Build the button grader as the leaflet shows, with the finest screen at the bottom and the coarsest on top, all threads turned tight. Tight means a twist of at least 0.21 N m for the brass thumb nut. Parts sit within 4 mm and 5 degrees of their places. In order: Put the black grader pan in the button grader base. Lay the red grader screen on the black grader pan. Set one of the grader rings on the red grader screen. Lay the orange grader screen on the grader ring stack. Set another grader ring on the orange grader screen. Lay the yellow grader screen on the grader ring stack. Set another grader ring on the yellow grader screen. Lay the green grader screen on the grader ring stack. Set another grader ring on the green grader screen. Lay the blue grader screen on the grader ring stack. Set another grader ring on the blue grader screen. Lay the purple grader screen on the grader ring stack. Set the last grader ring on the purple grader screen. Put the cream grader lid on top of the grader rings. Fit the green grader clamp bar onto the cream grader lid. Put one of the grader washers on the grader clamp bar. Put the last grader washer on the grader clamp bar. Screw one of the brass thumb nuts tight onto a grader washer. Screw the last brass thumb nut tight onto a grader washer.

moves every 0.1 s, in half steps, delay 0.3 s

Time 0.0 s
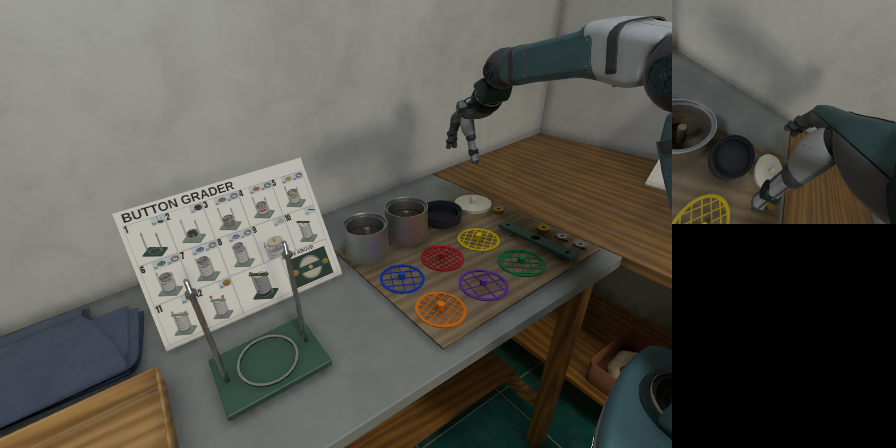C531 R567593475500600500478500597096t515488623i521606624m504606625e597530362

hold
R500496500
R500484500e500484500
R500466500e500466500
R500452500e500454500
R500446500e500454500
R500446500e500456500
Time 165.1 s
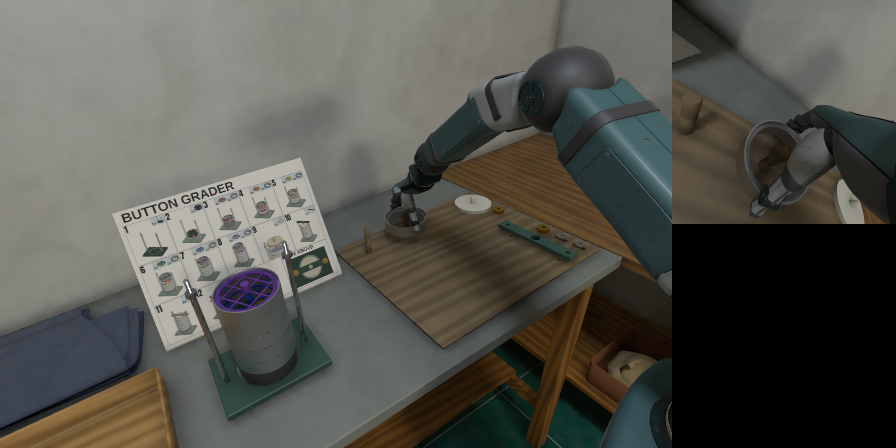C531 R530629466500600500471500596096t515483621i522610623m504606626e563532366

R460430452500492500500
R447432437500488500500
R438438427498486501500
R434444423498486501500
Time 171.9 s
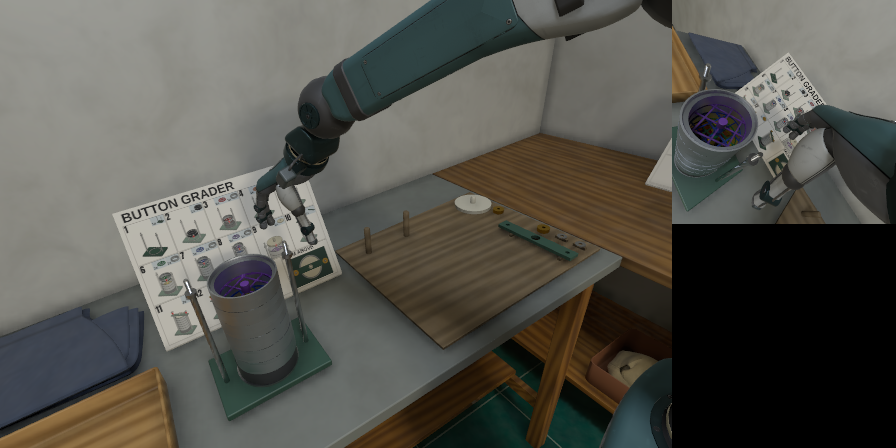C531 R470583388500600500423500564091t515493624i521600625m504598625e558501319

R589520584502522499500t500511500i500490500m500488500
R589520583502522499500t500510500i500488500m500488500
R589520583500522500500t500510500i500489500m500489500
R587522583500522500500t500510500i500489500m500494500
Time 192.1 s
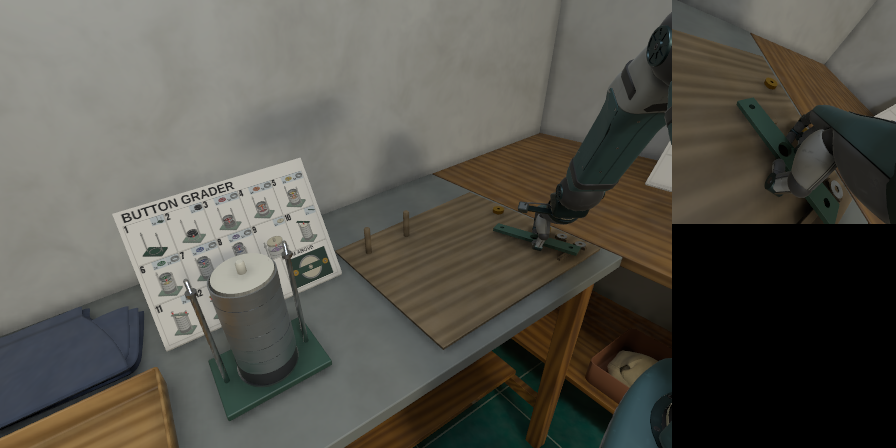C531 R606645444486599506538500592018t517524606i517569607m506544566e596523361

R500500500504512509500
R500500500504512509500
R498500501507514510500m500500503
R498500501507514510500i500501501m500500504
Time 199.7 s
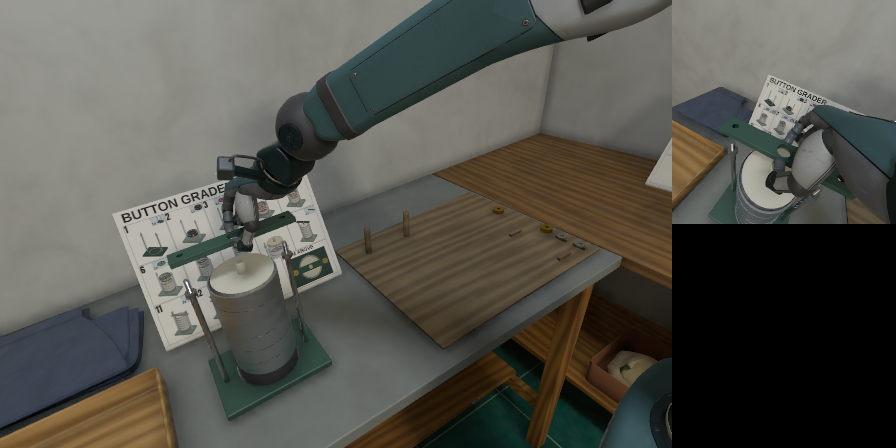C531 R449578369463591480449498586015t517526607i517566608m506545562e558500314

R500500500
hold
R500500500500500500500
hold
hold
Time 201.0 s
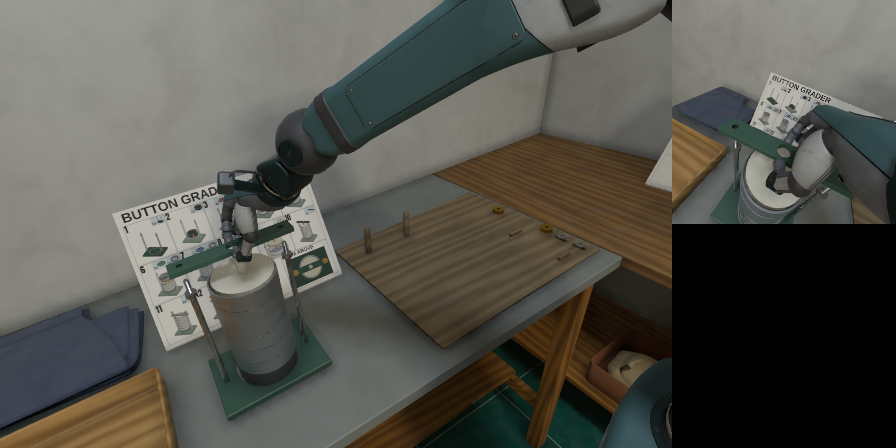C531 R449581369462590480449497586015t517526607i517566608m506545562e556501315

R501510502501500502500
R501510502501500502500
R500512500
R500512500
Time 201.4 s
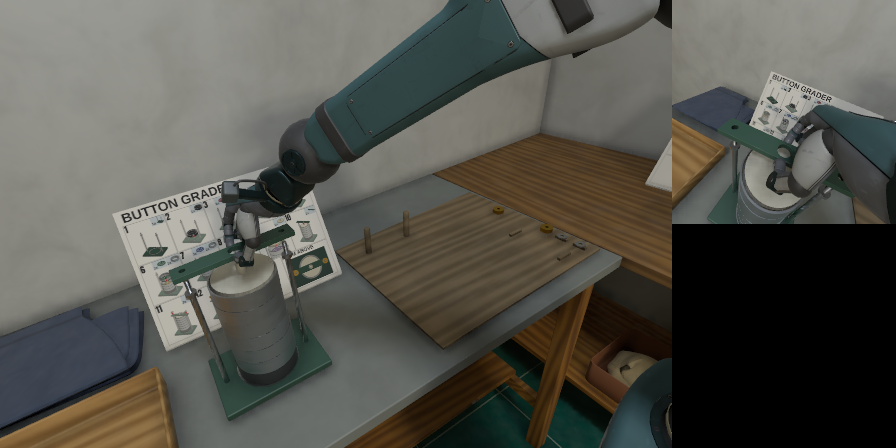C531 R449583369461590481449495586015t516526607i517566608m506545562e555501315

R500512500
R500510500
R500510500
R502512499
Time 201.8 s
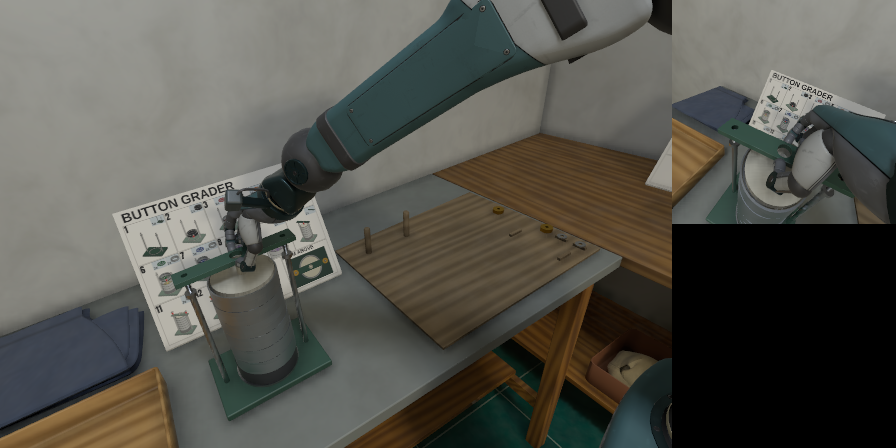C531 R449586369460590482449495586015t516526607i517566608m506545562e555501316

R502512499
R503512501
R501510502
R500510500
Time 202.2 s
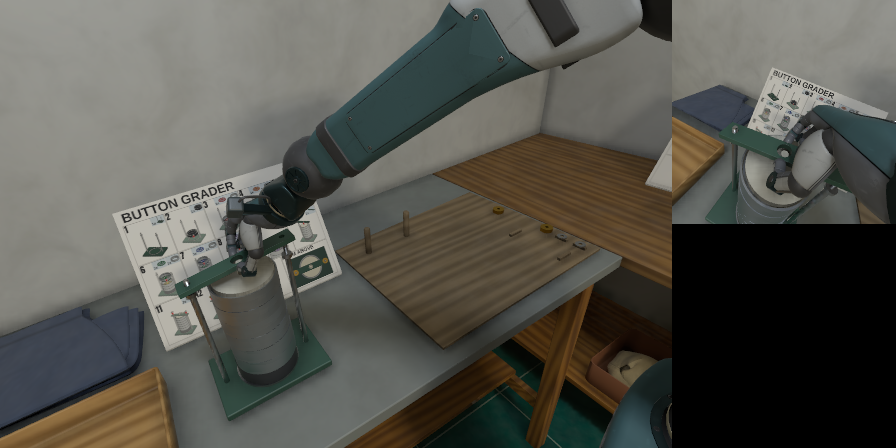C531 R448588369460590482449495586015t516526607i517566608m506545562e554502316

R500510500
R500506500
hold
hold
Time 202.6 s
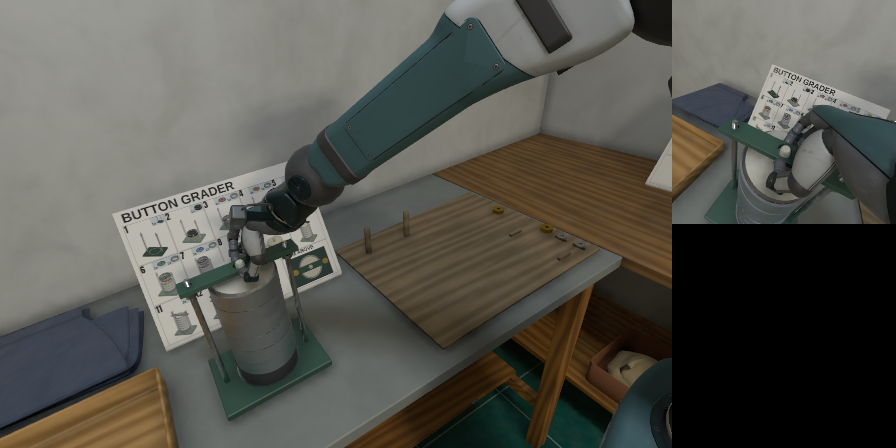C531 R449591369460590482449495586015t517526607i517566608m506545562e553502317

R500502500t500503499i501496499
Rt500500501i500499500
Rt500498500i500502500
Rt499495501i499504499
Rt498493500i499508499m500499503
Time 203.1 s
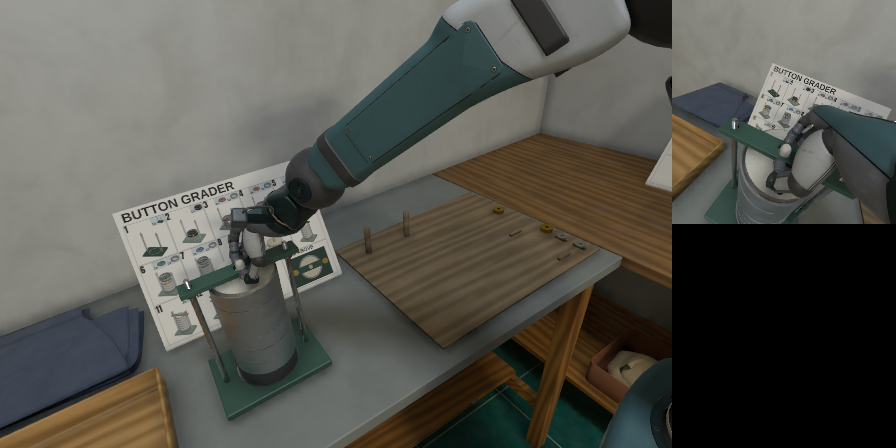C531 R449591369460590482449495586015t517526607i517566608m506545562e552502317

Rt498491501m500499507
Rt499492500i500504500m500498507
Rm500500506
R500492500t499497499m500500505
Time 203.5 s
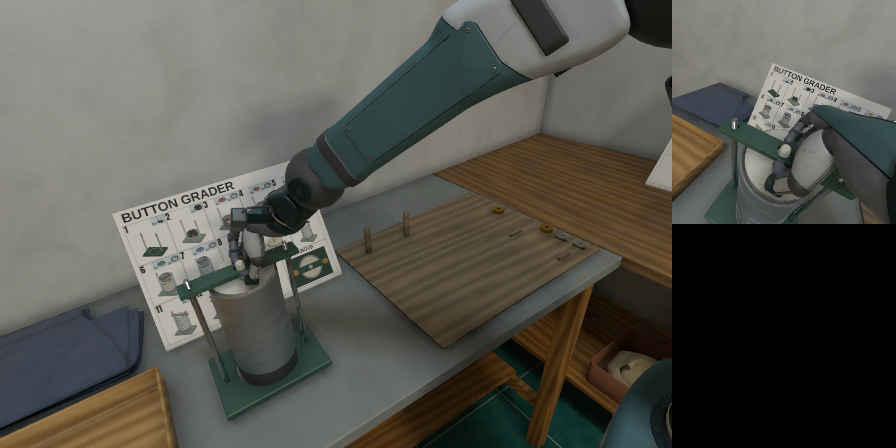C531 R449591369460590482449495586020t517523607i517571608m506544563e552503317

R500472500t499498499m500501504
R511456504t500504500i500495500
R527452512502504499500
R552464522502508499500t501505500
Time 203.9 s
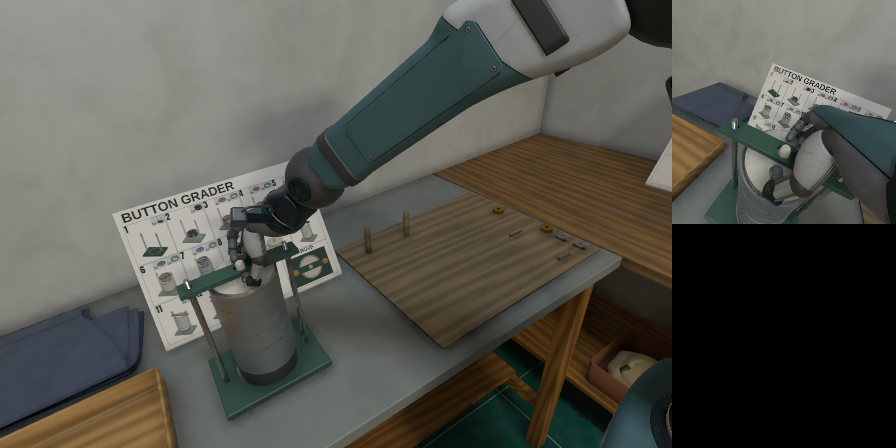C531 R449591369461590482449495586029t516516607i517575608m506543571e553502317

R579480534501512497500t501504500i500499500
R601494542502514495500t500504500
R607504546502516495500t499499499i500499499
R608514547502518495500t500501499i501497499m500500499
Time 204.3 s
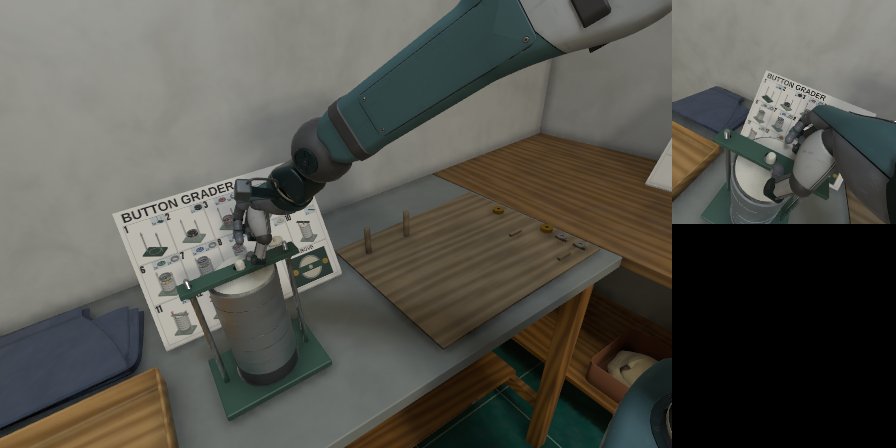C531 R454583372460590483451494587023t516519607i517570608m506544574e559500314

R609520547502518495500i500501500m500500501
R610522548502520495500t501502500
R610524548499520494500m500500501
R610528548499520494500
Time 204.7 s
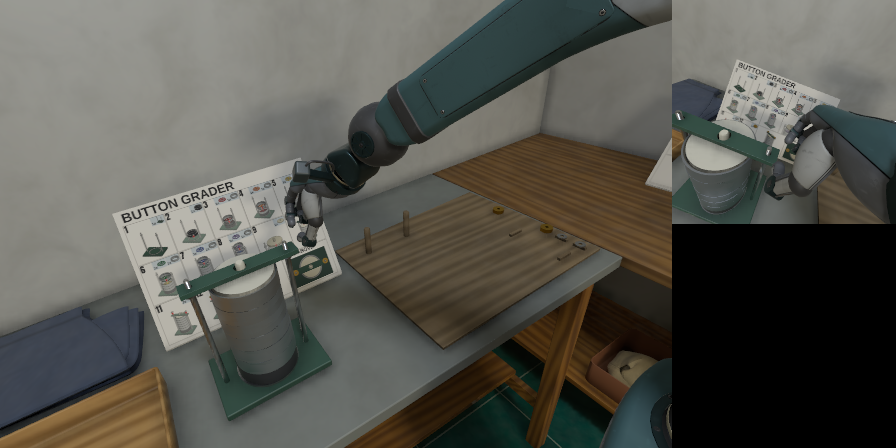C531 R475583380461591489461495592020t516522606i517569607m506544574e569497311

R608528549501522493500
R610530548502522495500
R610530548500522496500
R610530548499524494500
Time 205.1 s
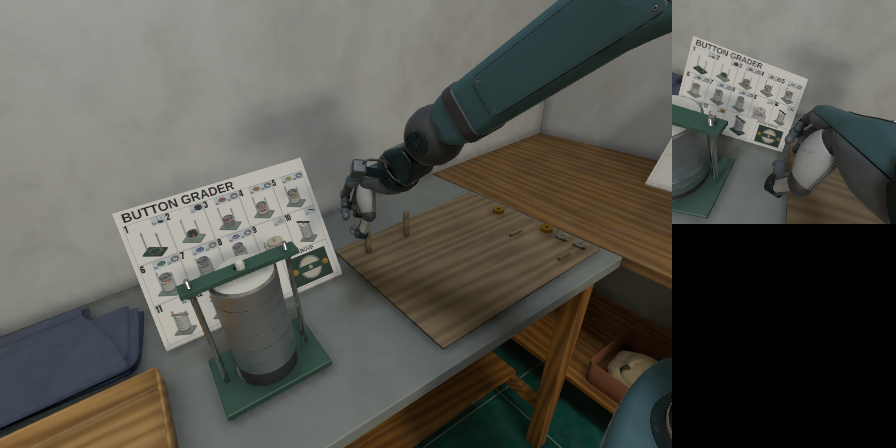C531 R497588390463593494474496596019t517524606i517571608m506544575e575495308

R613530549499524494500
R613530549499524494500
R612530548499524494500
R612530548499524494500
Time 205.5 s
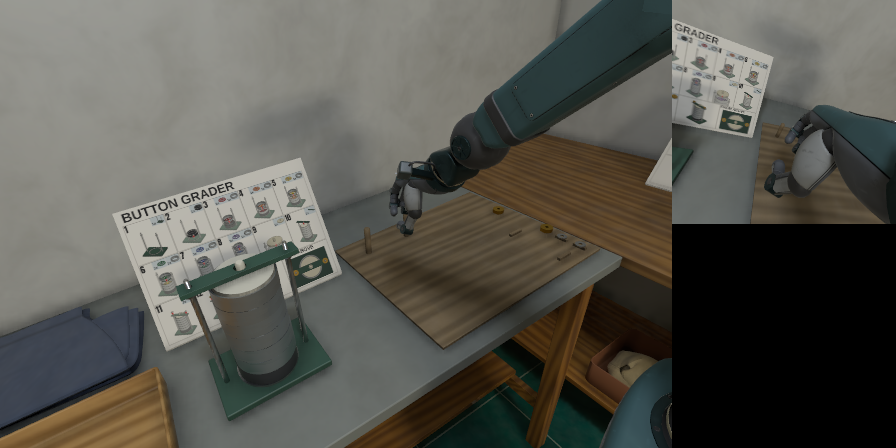C531 R518594399466594500489496599019t517524606i517571608m506544575e578495309

R613532549500524496500
R613532549500524496500
R612532548499522494500
R612532548497522495500
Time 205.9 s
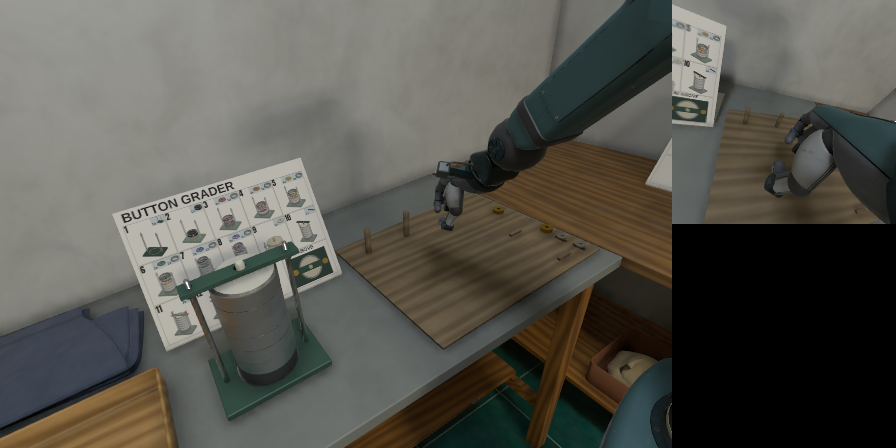C531 R540600408469595505506497600019t517524606i517571608m506544575e579496313

R612534548497522495500
R614534547498522496500
R613534545498520496500
R611536546498520496500
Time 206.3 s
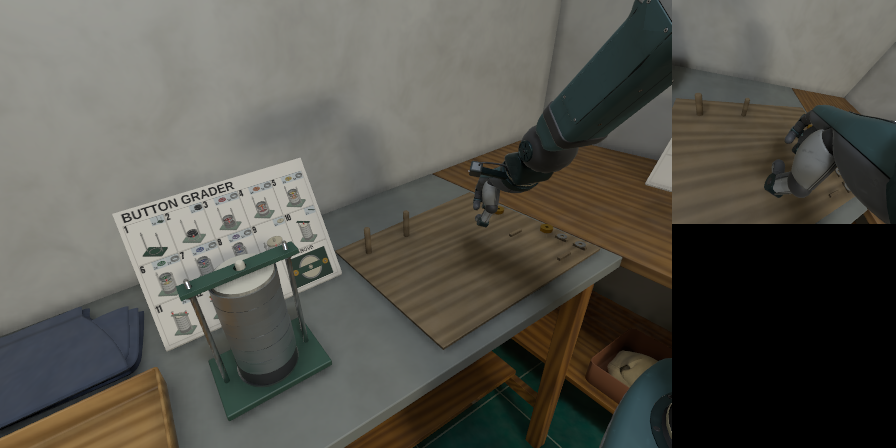C531 R561606418473596508522498598019t517524606i517571608m506544575e581497321

R611538546498518496500
R611540546498518496500
R610542544498516496500
R608544543498514496500
